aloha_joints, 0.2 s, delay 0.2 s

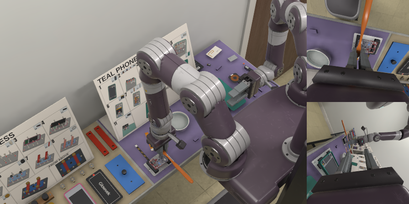R joints 31 56 53 84 -120 -83 80, 272 -93 135, 0 100 -1, 1 1 100, 40. L joints 6 35 38 115 -1 -8 -5, 312 214 51, 1 0 -100, 0 100 0, 12. Torso joints 802. Base. Camera -296 679 1401, 48 -35 -81, -63 -77 -4
[0.102, 0.609, 0.657, 2.012, -0.016, -0.144, -0.087, 0.13, 0.540, 0.975, 0.919, 1.466, -2.102, -1.452, 1.391, 0.42, 0.802, 0.000, 0.000, 0.000]

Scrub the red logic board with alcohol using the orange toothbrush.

[0.101, 0.641, 0.673, 1.990, -0.002, -0.172, -0.100, 0.00, 0.540, 0.975, 0.919, 1.466, -2.102, -1.452, 1.391, 0.42, 0.802, 0.000, 0.000, 0.000]
